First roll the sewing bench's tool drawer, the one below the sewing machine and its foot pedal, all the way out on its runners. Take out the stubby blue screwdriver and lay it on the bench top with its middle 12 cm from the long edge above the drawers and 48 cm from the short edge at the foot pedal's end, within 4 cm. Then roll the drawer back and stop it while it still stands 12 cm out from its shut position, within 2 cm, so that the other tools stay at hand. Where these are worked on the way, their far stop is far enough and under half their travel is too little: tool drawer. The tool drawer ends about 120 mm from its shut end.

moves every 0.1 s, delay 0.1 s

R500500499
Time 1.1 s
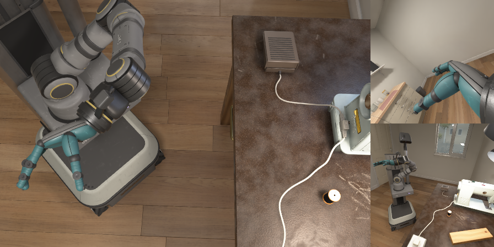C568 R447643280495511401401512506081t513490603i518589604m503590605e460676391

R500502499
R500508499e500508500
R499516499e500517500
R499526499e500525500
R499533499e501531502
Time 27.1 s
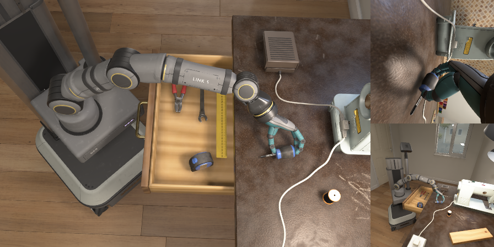C568 R569733326505572430600496503047t513518604i518577606m503577605e463701370

R502502499
hold
hold
hold
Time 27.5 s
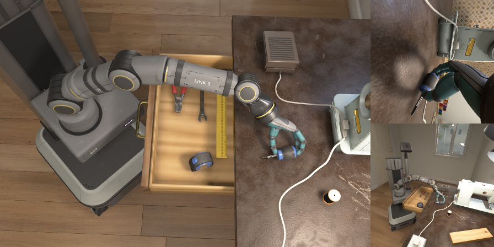C568 R569734326505571430600497504047t512518604i518577606m503577605e464703369

Rt501507499i500496501m500497500
Rt501500500i500501500m500499500
Rt500499500m500501500
Rt500499500i500502500m500502500
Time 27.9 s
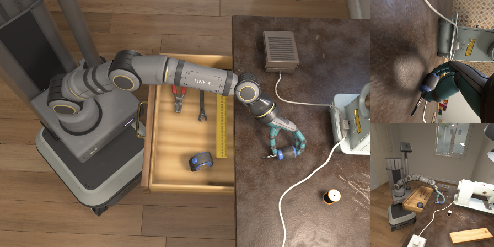C568 R569734326505571430600497504049t512516604i518578606m503578605e464703369

Rt500498500i500502500m500503500
Rt500498500i500503500m500503500
Rt501486500i500507499m500508500
Rt501478500i500508499m500509500
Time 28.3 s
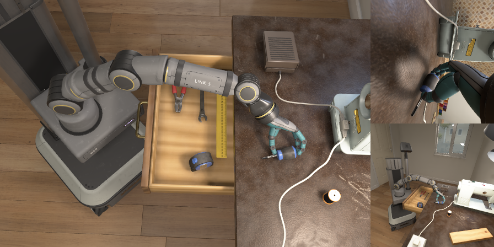C568 R569734326505571430600497504055t512514604i518581606m503581605e464703369

Rt501480499
hold
Rt500495499i500501500
hold
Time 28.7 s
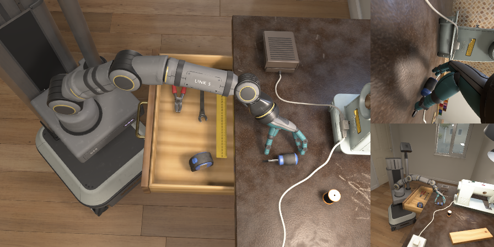C568 R569734326505571430600497504081t513493604i518589604m503589605e464703369

Rm500499500
Ri500499500m500498500
hold
hold
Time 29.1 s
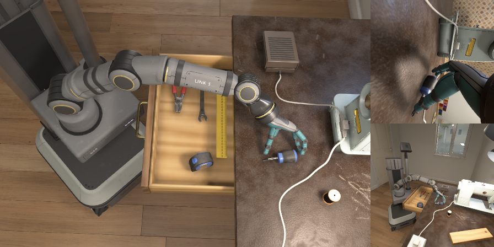C568 R569734326505571430600497504081t512491604i518586605m503588605e464703369

hold
hold
R499499499
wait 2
R498495501t500498500i500505499m500502500
R495489505
R488480511500499500500
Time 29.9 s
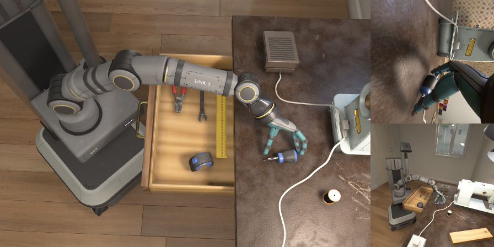C568 R569734326505571430600497504081t512491604i518585606m503588605e464703369

R480473517500497502500i500502499
R465474519501492505500
R452481521503486508500
R440491520504481511500
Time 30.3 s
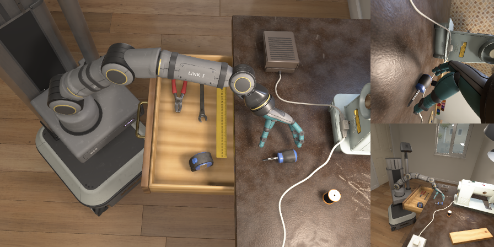C568 R565727330506571430600498507081t512489603i518589604m503589605e458696371

R435497519504477512500
R433501518503476513500
R433502517502475513500
R433503516502475512500
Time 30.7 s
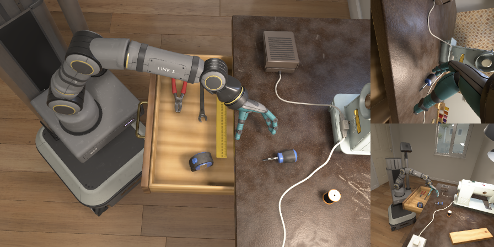C568 R546725336512575435596509528081t512489603i518589604m503589605e439683370

R434503516502475512500
R434503516502475512500
R434503516501475512500
R434503516501475511500
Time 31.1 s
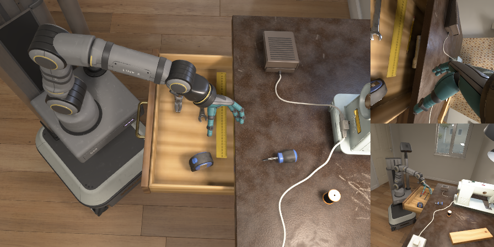C568 R526726341520577440583520552081t512489603i518589604m503589605e420677370

R434503516500475511500e447501504
R434503516500474510500
R434503516499474510500
R434503515499474510500
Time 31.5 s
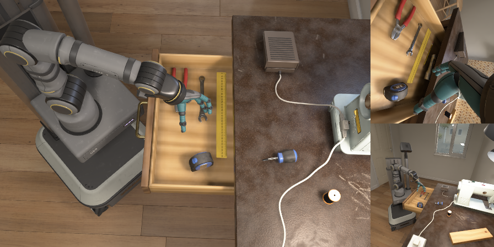C568 R506727346526579445564528572081t512489603i518589604m503589605e404677372

R434503515499474510500
R434503515498474510500
R434504515497474509500
R437509515497474508500
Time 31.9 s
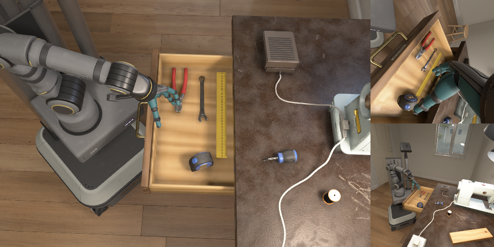C568 R486728351533581452539535585081t512489603i518589604m503589605e388681371

R442516514497474508500
R456530510497477507500
R471542506497480506500
R489548503498485505500
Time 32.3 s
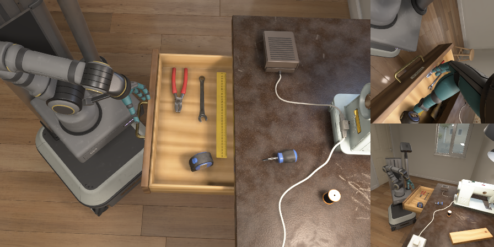C568 R468733356539582459512540591081t512489603i518589604m503589605e374688371

R504546501498489503500
R519533500498493502500
R532519499498496500500
R546507498498499498500
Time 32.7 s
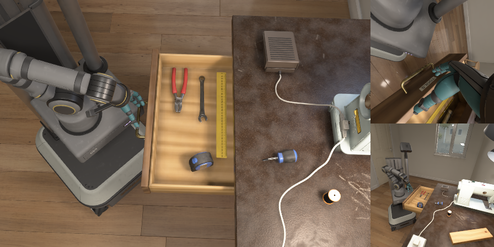C568 R467747357542583462497543590081t512489603i518589604m503589605e375687368

R557501497497500496500
R567500497496501495500
R571500497496501494500m494499501
R571499497496501494500
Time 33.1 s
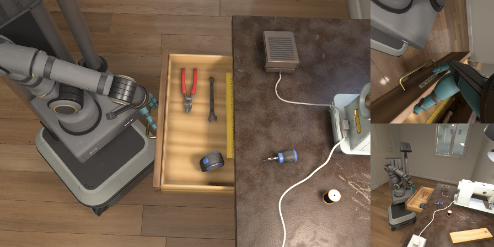C568 R481748357543581461496545589081t512489603i518589604m508591605e390680366

R570499497496501494500m493498501
R564499497496502494500m493498501
R556499498496502494500m492497501
R544499498m494497501
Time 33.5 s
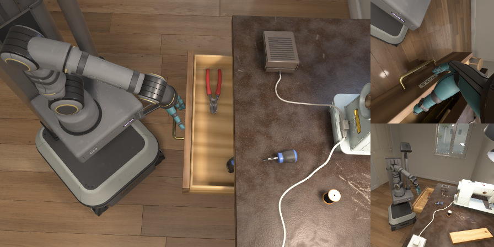C568 R501748356547578458497548587081t512489603i518589604m507591605e409676368

R531499498498501496500m493497501
R519499498
Rm493496500
hold
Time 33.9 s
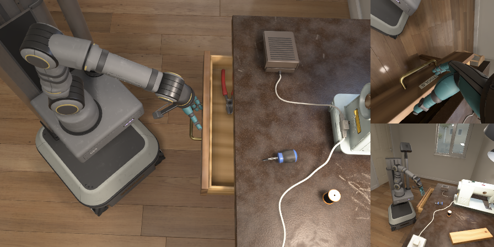C568 R512748356549575456499551586081t512489603i518589604m504591605e418677370

hold
Rm494496501
hold
R503497498
R500493498
R495486499500502498500
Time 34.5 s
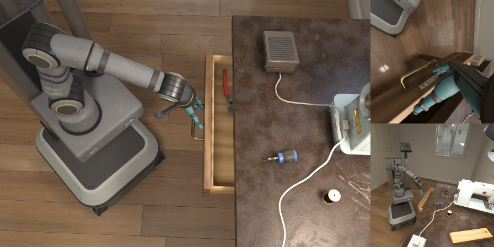C568 R513748356550575456498551586081t512489603i518589604m504591605e419677370

R485474499m494495501
R476463500500503498500
R470457499m499498500
R468456500500502499500m504502499
